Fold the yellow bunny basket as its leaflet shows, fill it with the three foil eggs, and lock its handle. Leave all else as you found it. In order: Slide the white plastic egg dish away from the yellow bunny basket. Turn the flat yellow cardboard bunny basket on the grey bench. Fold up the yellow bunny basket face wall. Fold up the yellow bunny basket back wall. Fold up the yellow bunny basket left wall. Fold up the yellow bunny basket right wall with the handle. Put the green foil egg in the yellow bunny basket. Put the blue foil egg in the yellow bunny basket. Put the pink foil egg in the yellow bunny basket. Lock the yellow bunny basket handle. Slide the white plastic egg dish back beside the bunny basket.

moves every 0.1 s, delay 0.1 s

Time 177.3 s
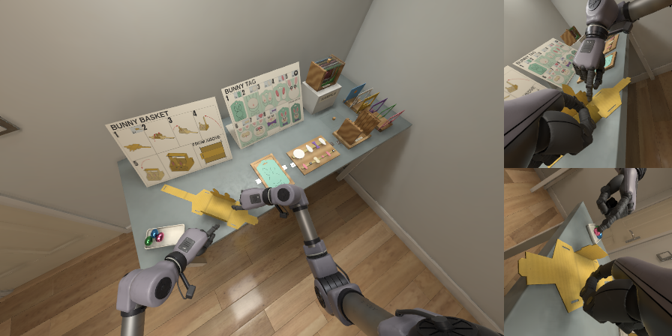C561 R493677310471586541407485466000t533578595i526606623m505540564r489537559l473536555e561656233 L457667271507598519453519414000t533422595i526390622m505460564r489463559l473464555e429649169

R509495488495502497500 L498486512504514505500
R509496490495502497500 L499489514504515505500
R509497492495502496500 L499492514504515506500
R509497493495502496500 L498494513503514506500
R508498494495502497500 L498494513504515506500
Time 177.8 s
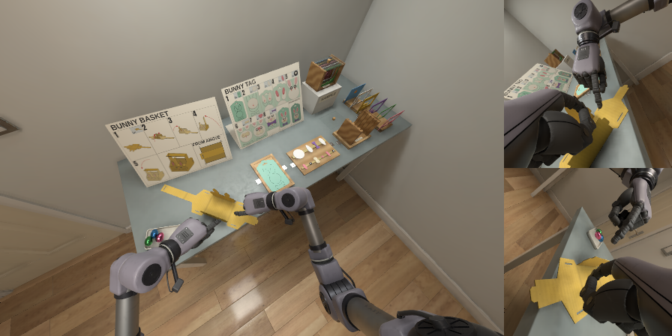C561 R499673301478592534405488471000t533578595i526610621m505540564r489537559l473536555e565655228 L457660275502597525429519432000t533422595i526390622m505460564r489463559l473464555e427650179

R507498496495502497500 L498495514504515506500
R508498496495502497500 L498496514504515506500
R508498497495502497500 L498497515504515506500
R508499497495502496500 L498498515504515506500
R508499498495502496500 L497499515504515506500
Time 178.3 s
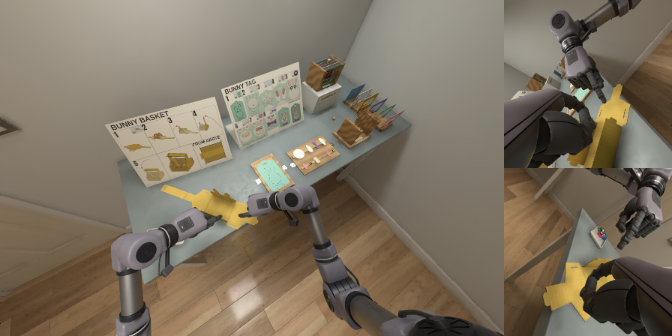C561 R503674301485595526403491476000t533578595i526610621m505540564r489537559l473536555e567656233 L455659286500595532411514457000t533422595i526390622m505460564r489463559l473464555e429653196

R507500499495503497500 L497500515504515506500
R508500499495503497500 L497500515504516506500
R508500500495502497500 L498501515504515506500
R507500501495502497500 L498502515504515506500
R506500502496502496500 L498503515504515506500
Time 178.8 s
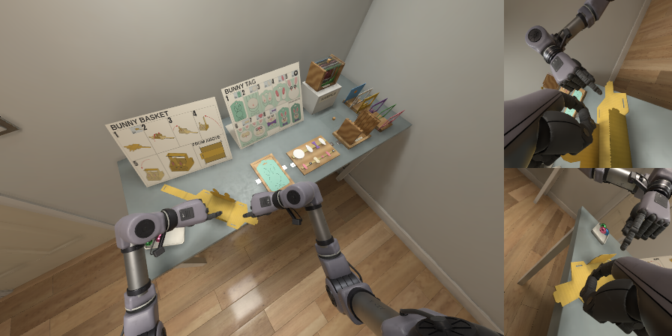C561 R507673301492598518402496481000t533578595i526610621m505540564r489537559l473536555e569655237 L454659295500592540401506486000t533422595i526390622m505460564r489463559l473464555e431652209

R506501502495502496500 L497504515504515506500
R506501503495502497500 L497505515504515506500
R507501504495502497500 L497506515504515506500
R506502506495503497500 L497508515504515506500
R505503507495503497500 L497510515504515506500
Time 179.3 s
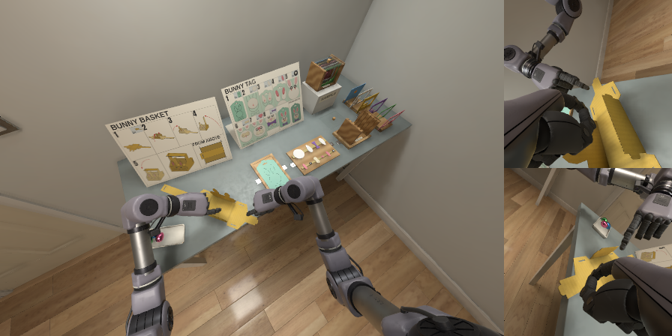C561 R511674302499600509401501485000t533578595i526610621m505540564r489537559l473536555e570654242 L452661304502588547401494515000t533422595i526390622m505460564r489463559l473464555e433650220

R504503509496502497500 L497512514504514506500
R503504511496502497500 L498514513504513505500
R502505514497501497500 L498518512503510504500
R500507516498501498500 L498520510502507503500
R499505514 L499517506501504502500
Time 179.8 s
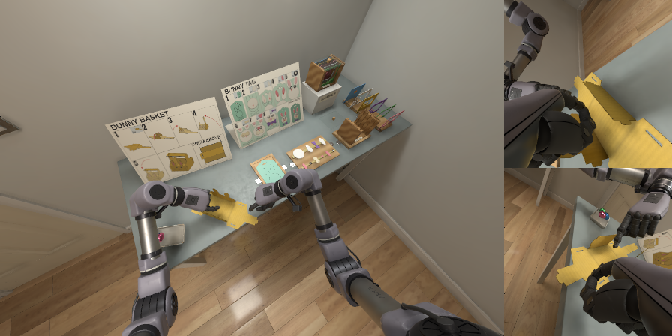C561 R513676308505600501401505488000t533578595i526610621m505540564r489537559l473536555e569652249 L451669311506585552409484538000t533422595i526390622m505460564r489463559l473464555e435648226

R498503509 L499512502
R499502505500500500500 L500507500
hold
R500500500
hold
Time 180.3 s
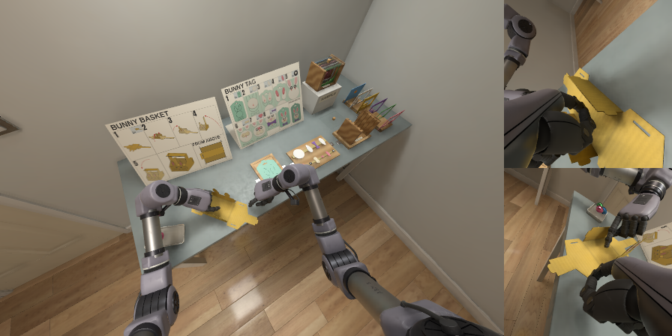C561 R512678311505600501401505489000t533578595i526610621m505540564r489537559l473536555e568652251 L451674312506585552410483540000t533422595i526390622m505460564r489463559l473464555e436648226

hold
hold
L500499500
L500499501
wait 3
R500501500 L502506500
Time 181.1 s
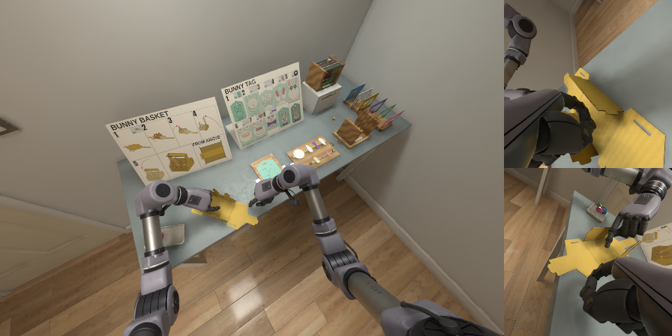C561 R512678311505600501401505489000t533578595i526610621m505540564r489537559l473536555e568652251 L451674313506585552410483540000t533422595i526390622m505460564r489463559l473464555e436648226

R501503500 L503511500
R502507499 L501512499
R501509499 L499509500
R496507499 L498508500
R492504498 L499508500i500501500
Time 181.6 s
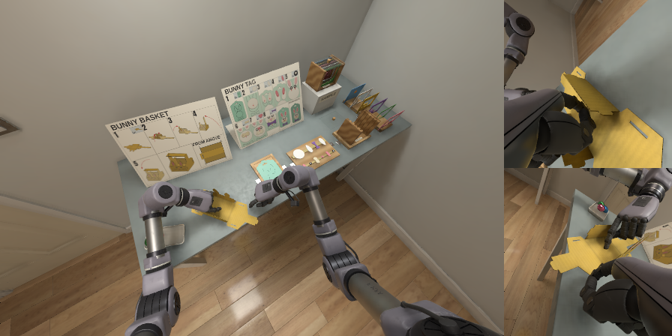C561 R513679308505600501401505490000t533578595i526610621m505540564r489537559l473536555e568651246 L452676310508585552410484540000t533422595i527388621m505460564r489463559l473464555e436647223

R492502498
R494501498 Li500503501
R496501499 Li500504501
R497499499
R498496500i501507498
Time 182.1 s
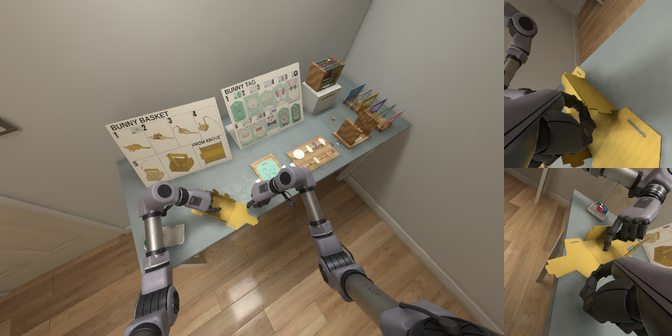C561 R510679307504600500401504489000t533578595i526605623m505540564r489537559l473536555e566651246 L452676310509586551410485541000t533422595i527388620m505460564r489463559l473464555e436647223

R498493500i501508498
R497490500500500501500 Li500504502
R495488501500500504500
R493489502499500509500i501511496 Li500504502
R491493503498501514500i501512495 Li499505502
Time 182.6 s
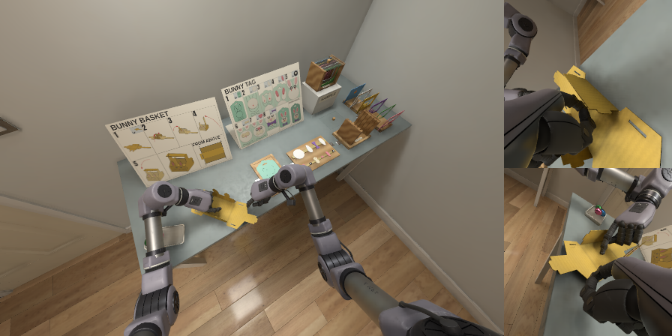C561 R509675308501600500401501489000t533578595i526603624m505540564r489537559l473536555e566651247 L452676310509586551410486541000t533422595i527389621m505460564r489463559l473464555e436647223

R489495504498501515500i502514494
R487497504499501512500i501511495
R486496504500500507500
R486495504
R487496504 Li499505502
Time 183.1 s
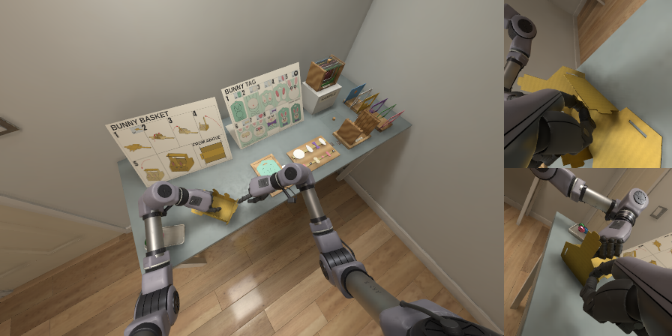C561 R502672310481598498402481489000t533578595i527617618m505540564r489537559l473536555e564650249 L452676310509586551410486541000t533422595i527389621m505460564r489463559l473464555e436647223

R488498504
R492499503i500499500 Li499506503
R494500502i500499500
R497498500
R501496500i500501500 Li500503501
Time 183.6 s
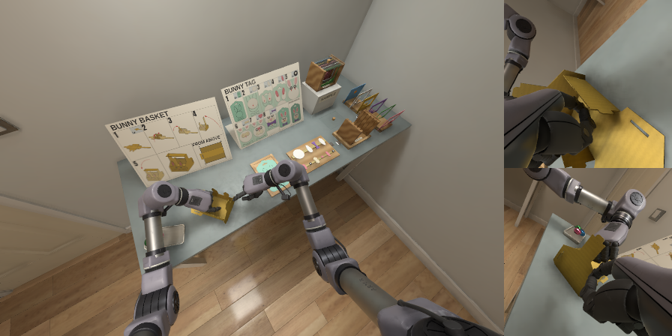C561 R496672315481598498403480488000t533578595i526610621m505540564r489537559l473536555e560651254 L451677313509586551410486540000t533422595i526391622m505460564r489463559l473464555e436648226

R506495498 Li500503501
R509495497 Li500503501
R507498496i500499500 Li500502501
R503500498i500498501
hold
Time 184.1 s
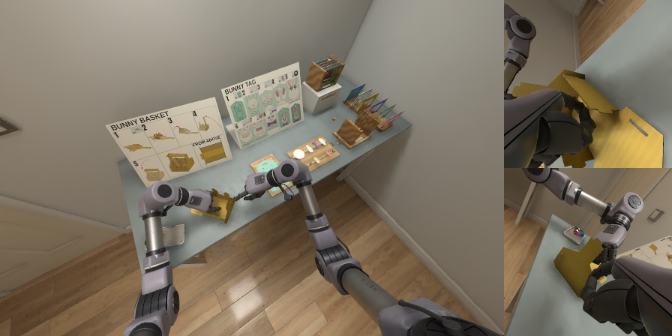C561 R500669311481598498402481489000t533578595i527612621m505540564r489537559l473536555e563650250 L452676310509586551410486541000t533422595i526390622m505460564r489463559l473464555e436647223

hold
hold
Li500503500
hold
R502501498 Li500502500
Li500504501
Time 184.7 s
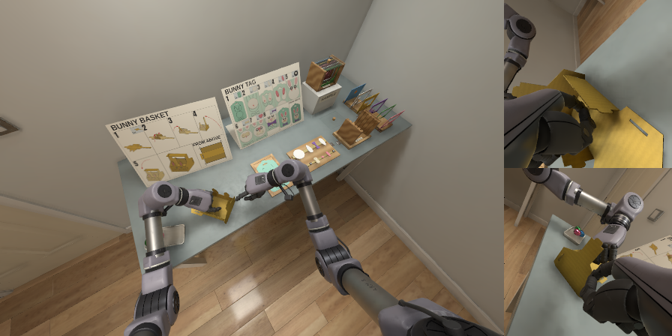C561 R500669311481598498402481490000t533578595i526610621m505540564r489537559l473536555e564650250 L452676310509586551410485540000t533422595i526390621m505460564r489463559l473464555e436647223

hold
R500500499
hold
R501497499 L500503498i500505501
R503493499 L501495498
R503487504 L500484499501499502500i499505502
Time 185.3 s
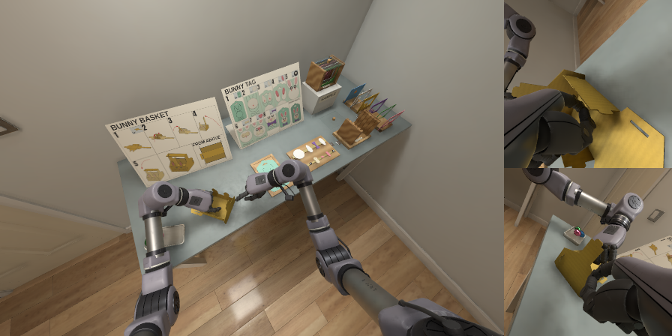C561 R500668311481598498402481490000t533578595i526610621m505540564r489537559l473536555e564650250 L452676309508586551410485540000t533422595i526392621m505460564r489463559l473464555e436647223

R499480514501500500500 L497473502500498500500i500498500
R495476522503501500500 L492469505497496498500i500496499
R494476523504501500500 L486472508495492496500i500496499
R496480519505501500500 L482478508494490494500
R497484515506501500500 L480483509493489493500i500499500
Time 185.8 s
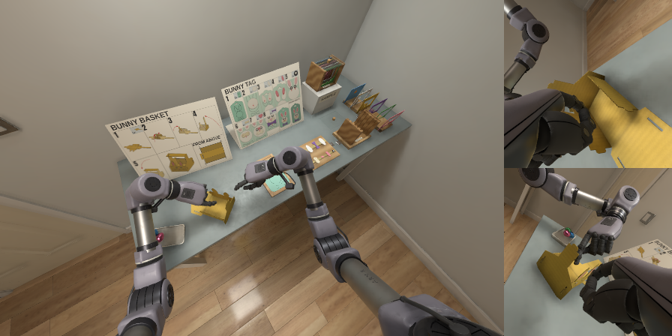C561 R499656321481598504402482490000t533578595i526610621m505540564r489537559l473536555e562645260 L447661312507588546405492530000t533422595i526390621m505460564r489463559l473464555e430642228

R498489511506502500500 L480489510493489493500
R499490509506502501500 L479492510493488493500
R500493506506501501500 L478495510493488494500
R501495505506501500500 L478497510493488494500
R501496503506501500500 L478501510493488493500
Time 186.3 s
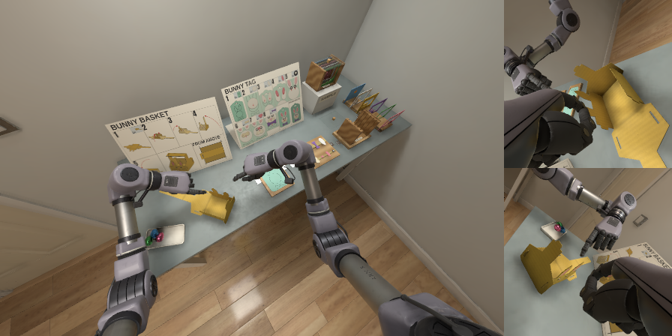C561 R498652329480597514402482490000t533578595i526610621m505540564r489537559l473536555e561646266 L435658320509593536401506510000t533422595i526390621m505460564r489463559l473464555e422638235

R502496502506501500500 L478506510493489493500
R502498502505501500500 L480510509494490494500
R503499501504501500500 L485513507496492496500
L489515505497495498500
R502500500 L495512502
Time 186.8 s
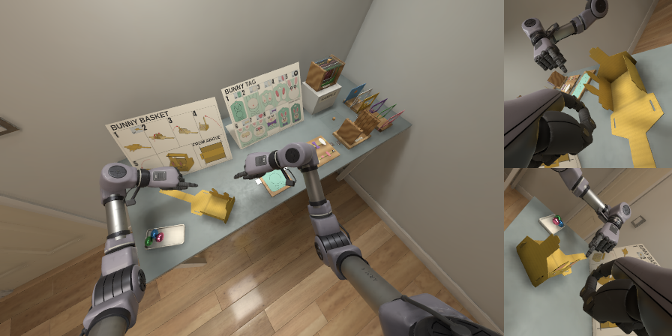C561 R500649327481595524402483491000t533578595i526610621m505540564r489537559l473536555e563645260 L426663321514595527402517491000t533422595i526390621m505460564r489463559l473464555e416631236

L498507501
hold
L500501500
hold
hold
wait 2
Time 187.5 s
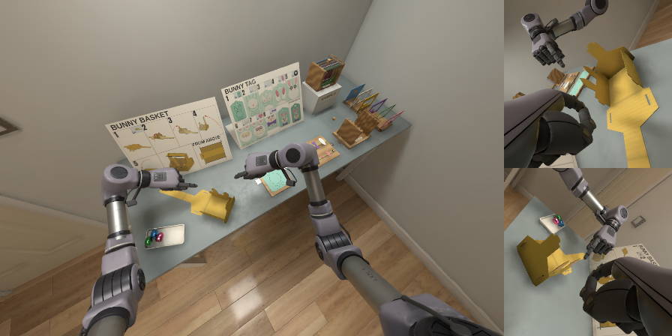C561 R499651330481595524402483490000t533578595i526610621m505540564r489537559l473536555e563647264 L424666324514595527402517490000t533422595i526390621m505460564r489463559l473464555e416633239

R499500500
hold
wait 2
B498503500
B493511500
B486522500
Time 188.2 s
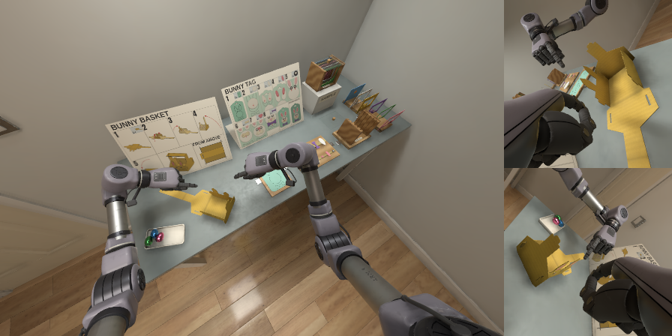C561 R498650329481595524402483490000t533578595i526610621m505540564r489537559l473536555e562647263 L424666324514595527402517490000t533422595i526390621m505460564r489463559l473464555e414633237

B479533501
R498501498 B474542501
B470548501
B468551500
B468551500
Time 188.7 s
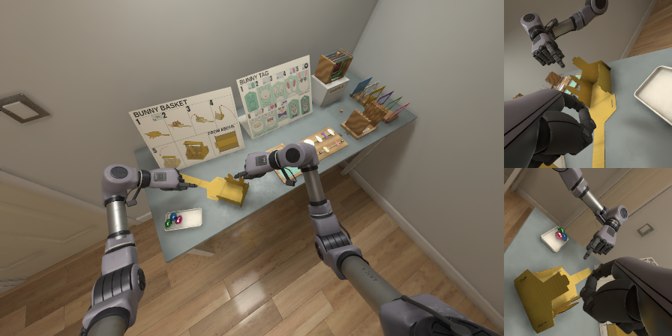C560 R498647324481595524402483489000t533578595i526610621m505540564r489537559l473536555e565643261 L424663318514595527402517490000t533422595i526390621m505460564r489463559l473464555e418630235

R500500500 B470548501
B473543501
B479534500
B485524500
B492512500
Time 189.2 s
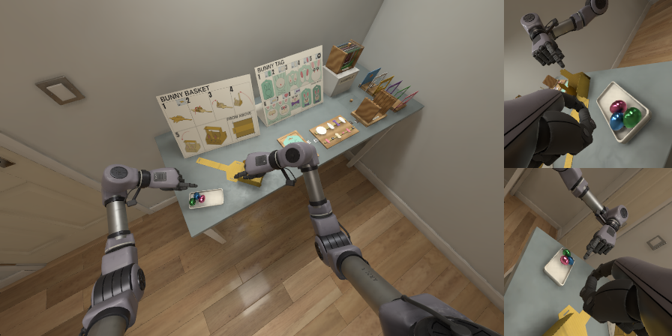C561 R498650324481595523402483489000t533578595i526610621m505540564r489537559l473536555e562646258 L423665317514595527402517490000t533422595i526390621m505460564r489463559l473464555e416632232

hold
hold
hold
hold
hold
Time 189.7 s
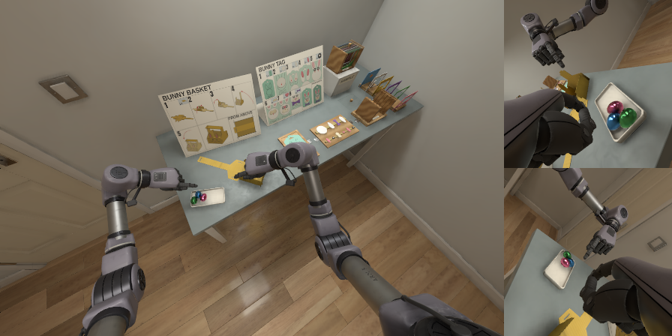C561 R496652326481595524402483490000t533578595i526610621m505540564r489537559l473536555e561648260 L422667320514595527402517490000t533422595i526390621m505460564r489463559l473464555e414634235

hold
hold
Rt500498502
Rt499484516i500498501m500500502
Rt494457529i500497502m500501505r500501502l500500501
Rt489432528i500496503m500500506r500501504l500501502
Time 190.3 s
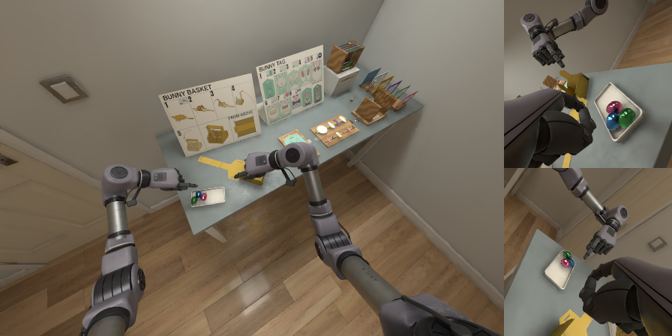C561 R497652327481595524402483490000t533569605i526609622m505540565r489537559l473536555e561648260 L422667320514595527402517490000t533422595i526390621m505460564r489463559l473464555e414634235

Rt485429513i500496502m500502507r500501504l500501504
Rt487450500r500501504
Rt492475495m500503504r500502504l500501503
hold
Rm500501501
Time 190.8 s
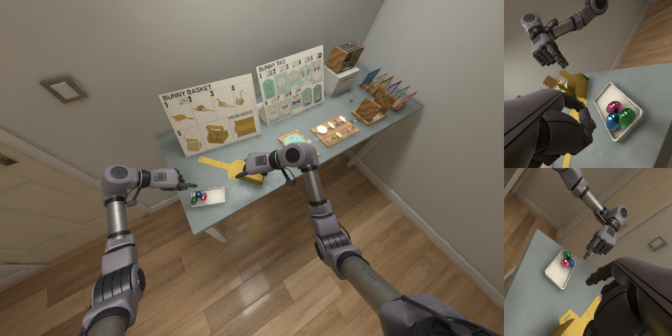C561 R497652327481595524402483490067t516491624i526605624m505543573r489539564l473537559e561648260 L422667320514595527402517490000t533422595i526390621m505460564r489463559l473464555e414634235

hold
Rt500499500
hold
hold
hold
R500496502500501499500t500504501i499492501 L505502504499498501500
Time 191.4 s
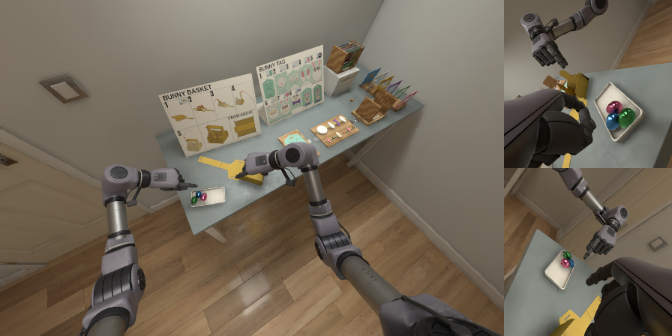C561 R497652327481595524402483490072t515487623i526605624m505544574r489540566l473538560e561648260 L422667320514595527402517490000t533422595i526390621m505460564r489463559l473464555e414634235

R500492505501503498500t500507501i499489501 L510504508497496501500
R501490510502505497500t500509501i499488501 L515504512495493502500
R500492513502507496500t500510500i499490500 L516505512492490503500
R500494515502508495500t500510500i499490500 L517506512491488503500
R500497516502508495500t500511500i499489500 L517506512491487504500
